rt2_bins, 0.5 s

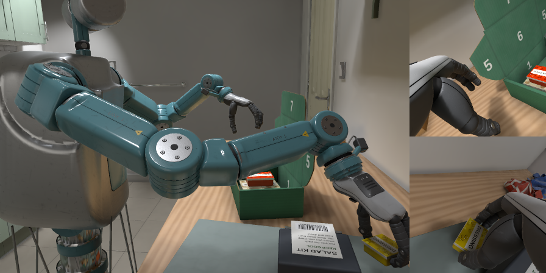R 668 -411 916, 20 5 -98, 26 -97 0, 47, tips 15 14 124, 21 76 125, 4 76 125. L 546 201 1020, 9 -34 -93, -89 40 -24, 70, tips 15 -5 125, 21 -89 125, 4 -89 125. Base. Camera 336 -879 1230, 6 98 -21, 100 -7 -4

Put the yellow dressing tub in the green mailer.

0 98 187 165 127 129 202 170 128 128 128 128 128 128 128 128 128 128 128 128 128 128 128 70 128 128 128 128 128 128 128 128 128 128 128 128
